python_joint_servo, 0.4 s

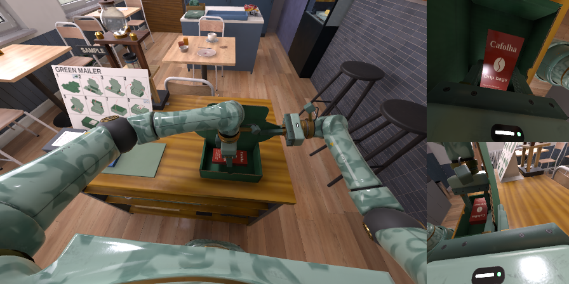R joints 36 31 -20 82 137 -93 -53, 516 -143 951, 4 97 -24, 99 -2 10, 2. L joints 73 10 -81 90 101 -106 20, 444 -28 872, -1 -11 -99, -100 1 1, 60. Torso joints 318. Base. Head 6 53. Camera 147 7 1346, 60 6 -80, 10 -100 0
right.servo_j([0.633, 0.535, -0.347, 1.436, 2.394, -1.624, -0.930])
right.gripper.move(0.002)
left.servo_j([1.278, 0.183, -1.417, 1.573, 1.769, -1.854, 0.356])
left.gripper.move(0.060)
torso.move(0.318)
base.move(0.000, 0.000, 0.000)
head.move(0.099, 0.920)

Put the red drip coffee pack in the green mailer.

right.servo_j([0.631, 0.536, -0.348, 1.431, 2.394, -1.626, -0.931])
right.gripper.move(0.000)
left.servo_j([1.178, 0.166, -1.429, 1.478, 1.632, -1.758, 0.241])
left.gripper.move(0.073)
